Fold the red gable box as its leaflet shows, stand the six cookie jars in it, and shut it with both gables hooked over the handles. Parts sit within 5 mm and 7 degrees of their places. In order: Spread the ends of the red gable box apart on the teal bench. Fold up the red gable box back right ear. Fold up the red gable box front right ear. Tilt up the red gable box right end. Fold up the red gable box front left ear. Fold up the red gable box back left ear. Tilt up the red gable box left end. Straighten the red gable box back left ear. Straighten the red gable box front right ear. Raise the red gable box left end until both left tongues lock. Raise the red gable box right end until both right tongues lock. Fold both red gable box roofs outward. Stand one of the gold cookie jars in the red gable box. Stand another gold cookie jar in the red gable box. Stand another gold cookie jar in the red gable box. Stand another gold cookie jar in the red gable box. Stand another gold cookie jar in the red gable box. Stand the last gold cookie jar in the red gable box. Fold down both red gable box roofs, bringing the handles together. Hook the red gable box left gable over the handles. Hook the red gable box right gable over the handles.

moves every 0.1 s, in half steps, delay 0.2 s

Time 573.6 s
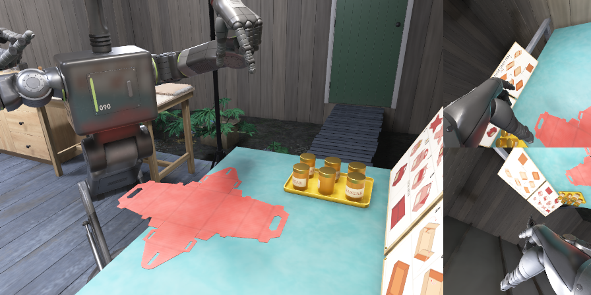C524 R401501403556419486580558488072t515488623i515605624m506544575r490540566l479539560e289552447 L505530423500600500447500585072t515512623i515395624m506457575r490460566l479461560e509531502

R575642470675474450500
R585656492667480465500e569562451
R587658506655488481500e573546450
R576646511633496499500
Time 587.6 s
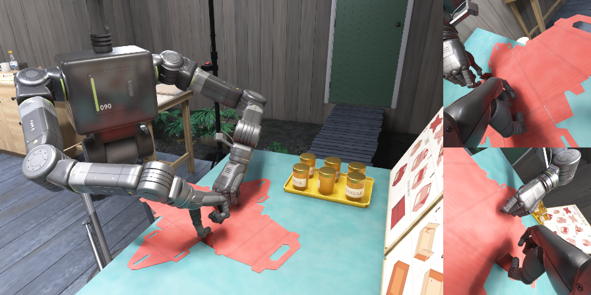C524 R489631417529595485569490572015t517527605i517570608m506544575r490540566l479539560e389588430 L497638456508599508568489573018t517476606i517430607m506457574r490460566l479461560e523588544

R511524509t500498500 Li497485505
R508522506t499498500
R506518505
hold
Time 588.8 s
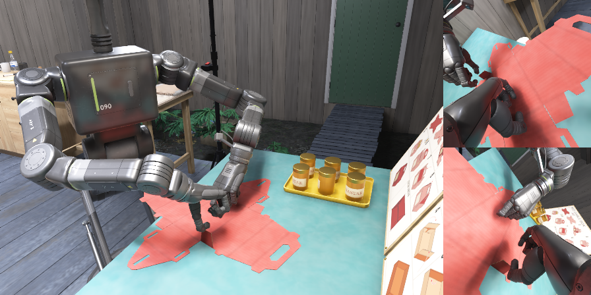C524 R489627418529595486569490572019t517523607i517570608m506544575r490540566l479539560e388587429 L497638456508599508568489573018t517476606i517430608m506457574r490460566l479461560e523588544

R384510539520498519500
R395518553520496519500 Li497484505
R408534562518496520500
R427554556517496516500
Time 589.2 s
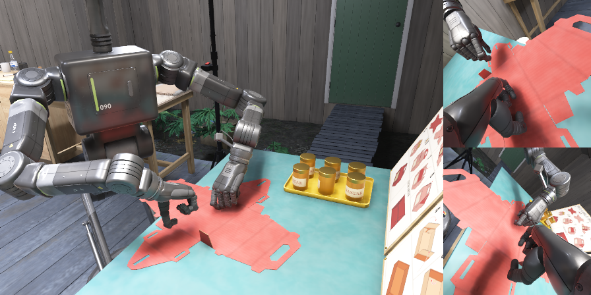C524 R468626423519598496569489571018t517524607i517570608m506544575r490540566l479539560e372590425 L497638456508599508568489573018t517476606i517430608m506457574r490460566l479461560e523588544

R450556542512498511500
R473536520
hold
R499502498502500501500
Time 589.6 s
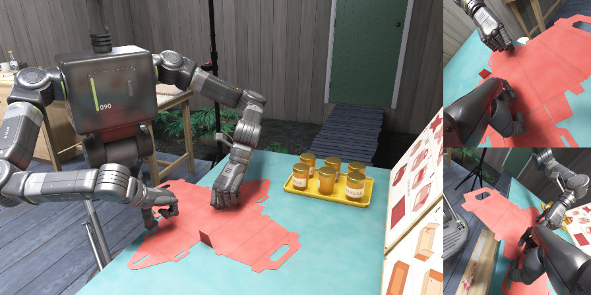C524 R452636434508599507569490572018t517524607i517570608m506544575r490540566l479539560e360595426 L497638456508599508568489573018t517476606i517430608m506457574r490460566l479461560e523588544

Re501494496
hold
hold
R499500498
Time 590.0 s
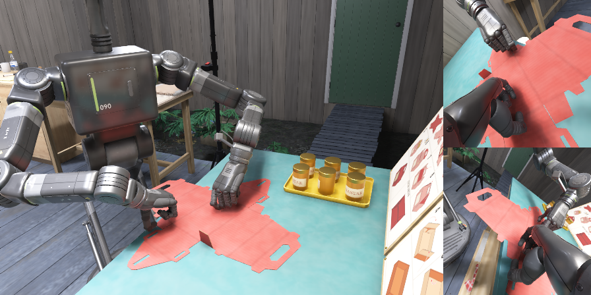C524 R452636435507599508569489572018t517524607i517570608m506544575r490540566l479539560e359596426 L497638456508599508568489573018t517476606i517430607m506457574r490460566l479461560e523588544

hold
hold
hold
R501502496
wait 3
R499512498
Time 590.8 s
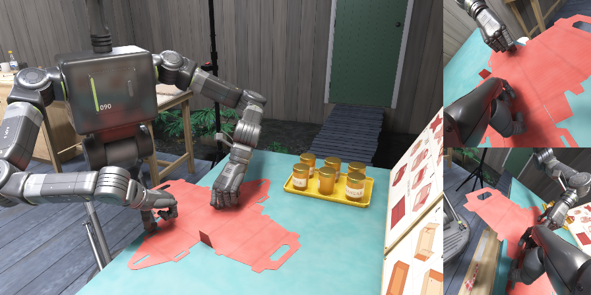C524 R452637434507599508569489572018t517524607i517570608m506544575r490540566l479539560e359595426 L497638456508599508568489573018t517476606i517430608m506457574r490460566l479461560e523588544

R499522498
R502520501
R507508504
R509508508
R511506509
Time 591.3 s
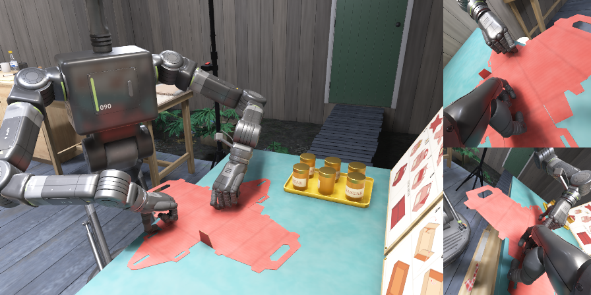C524 R452639434507599508569489572018t517524606i517570608m506544575r490540566l479539560e359596427 L497638456508599508568489573018t517476606i517430608m506457574r490460566l479461560e523588544

R508498506
R506490505 Li497485505
R506484505
R506478507t499503499
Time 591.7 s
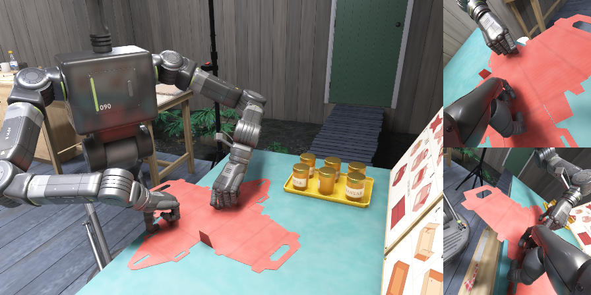C524 R453639435507600507569490572020t517522607i517570608m506544575r490540566l479539560e361596427 L497638456508599508568489573018t517476606i517430607m506457574r490460566l479461560e523588544

R509478508
R512478511t499504498
R515480515t499505498
R518482518
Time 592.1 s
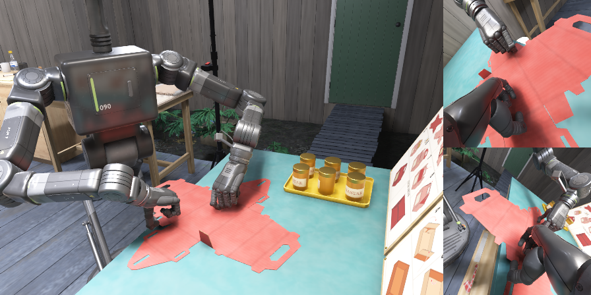C524 R453636436507599507569490572021t517521608i517570608m506544575r490540566l479539560e361595426 L497638456508599508568489573018t517476606i517430607m506457574r490460566l479461560e523588544

R520486519t500505498
R523492521t500505499
R522498519 Li497485506
R520502517
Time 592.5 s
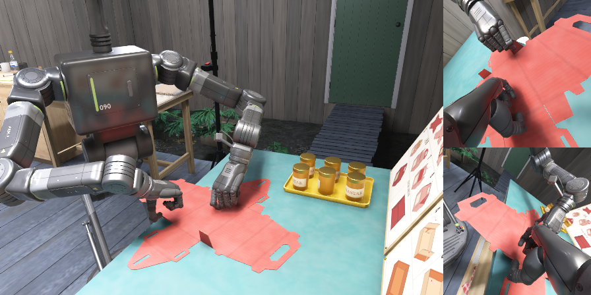C524 R456631439507599507569490572019t516523605i517570608m506544575r490540566l479539560e363594426 L497638456508599508568488573018t517476606i517430607m506457574r490460566l479461560e523588544

R517504514
R515506515t500498502
R514514513t500497502
R514522513t500496502
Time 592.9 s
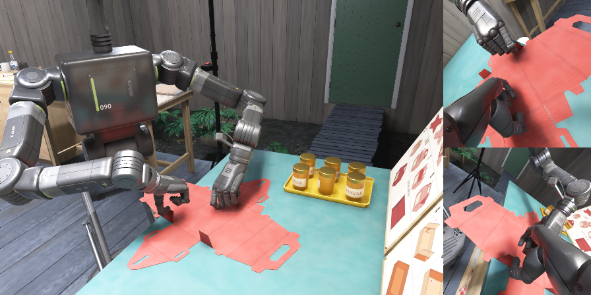C524 R460631443507599507569490572014t517528604i517570608m506544575r490540566l479539560e367595426 L497638456508599508568489573018t517476606i517430608m506457574r490460566l479461560e523588544

R513526511 Li497486506
R512526511t500498501
R509524508
R508522506
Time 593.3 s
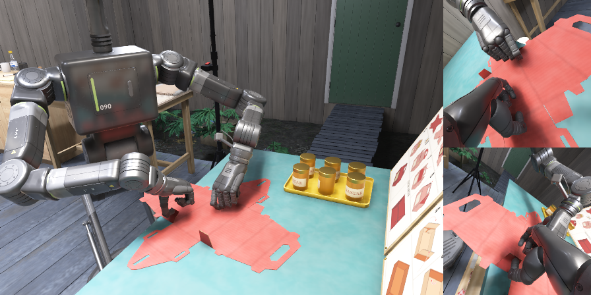C524 R462635445507599508569490572018t517524606i517570608m506544575r490540566l479539560e369597428 L497638456508599508568489573018t517476606i517430608m506457574r490460566l479461560e523588544

R505514503
R502504499
R497486497
R491464492
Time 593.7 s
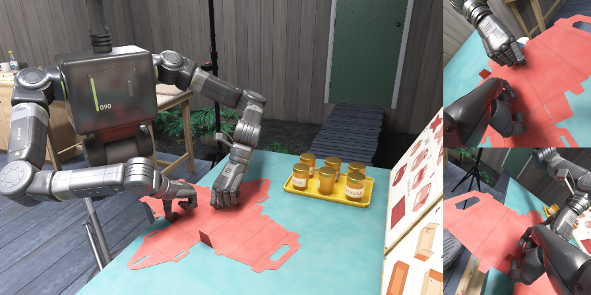C524 R464638447507599507569490572019t517523606i517570608m506544575r490540566l479539560e370598429 L497638456508599508568489573018t517476606i517430608m506457574r490460566l479461560e523588544

R487442485
R481436476e485468477
R460452453e466470476
R435478427
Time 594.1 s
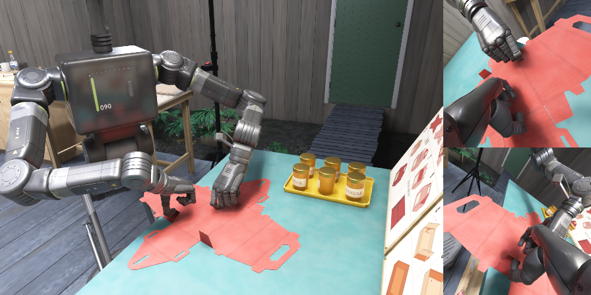C524 R463632446507599507569490572019t517523607i517570608m506544575r490540566l479539560e369596428 L497638456508599508568489573018t517476606i517430608m506457574r490460566l479461560e523588544

R422500408t500500499 Li497486505
R423514406
R438544420
R458570439
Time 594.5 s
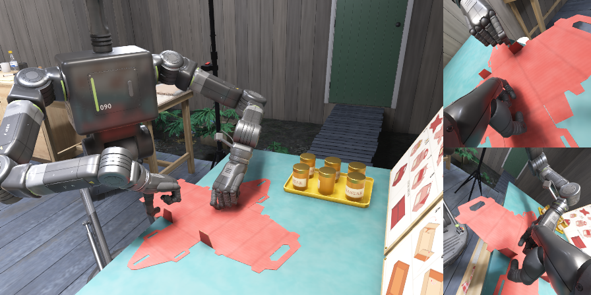C524 R453626434508599507569489572019t517523607i517570608m506544575r490540566l479539560e360592424 L497638456508599508568489573018t517476606i517430608m506457574r490460566l479461560e523588544

R478572467 Li497485505
R494546485
R505522503
R509508508
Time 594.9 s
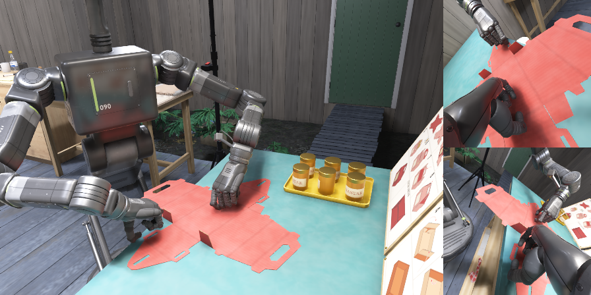C524 R444635423507599508569489572019t517523606i517570608m506544575r490540566l479539560e355594425 L497638456508599508568489573018t517476606i517430608m506457574r490460566l479461560e523588544

R512504511t500500501
R512502511501500498500
R508496506510500491500
R506490505520500482500t500501501
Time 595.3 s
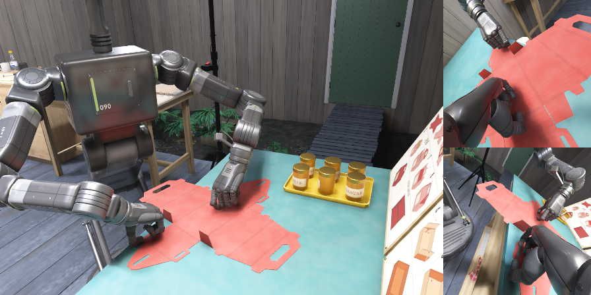C524 R445639423507599507569489572018t517524605i517570608m506544575r490540566l479539560e356595426 L497638456508599508568489573018t517476606i517430608m506457574r490460566l479461560e523588544

R503484503526500476500t500502500
R503476503528500473500t500503499e488514510
R503472503524500476500t499504498
R506468505520498482500t499505498
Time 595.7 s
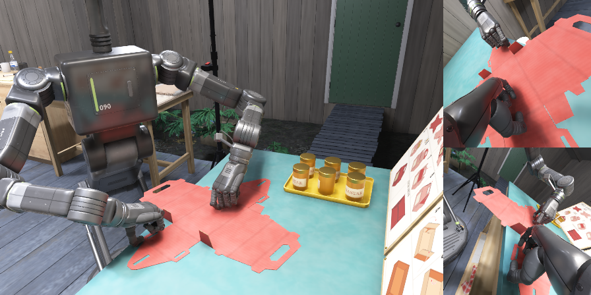C524 R445637424516597517568477570021t517521608i517570608m506544575r490540566l479539560e354597427 L497638456508599508568488573018t517476606i517430608m506457574r490460566l479461560e523588544

R509468510511498488500t499506498
R514464513
R517464516497500503500t499506498
R523466521492500509500t499507498 Li497484505
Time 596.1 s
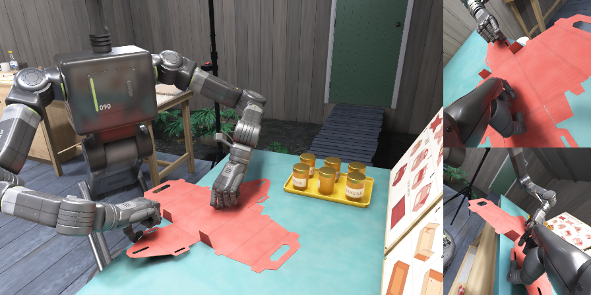C524 R445632424528592529564460566021t517521607i517570608m506544575r490540566l479539560e353598428 L497638456508599508568488573018t517476606i517430608m506457574r490460566l479461560e523588544

R526468524485500515500
R529472527483500520500
R537472535476498526500t500505501
R537478535474498526500
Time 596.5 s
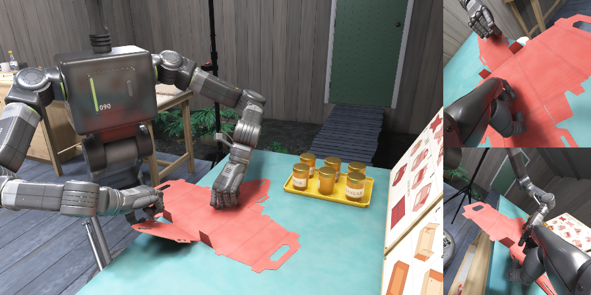C524 R448625427524594524565466568018t517524604i517570608m506544575r490540566l479539560e354595426 L497638456508599508568488573018t517476606i517430608m506457574r490460566l479461560e523588544

R517502514481498520500t499502503
R490528486489500512500
R472550468t499499504
R470556469t499499504
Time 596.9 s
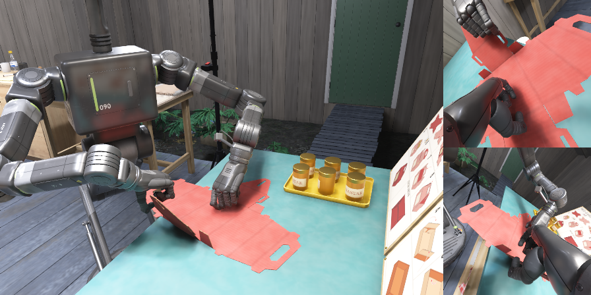C524 R452620431510599509568487572014t517528603i517570608m506544575r490540566l479539560e360589422 L497638456508599508568489573018t517476606i517429608m506457574r490460566l479461560e523588544

R476534474t499499502
R478504475t500498500
R485490484t501498499 Li497486506
Li497487506
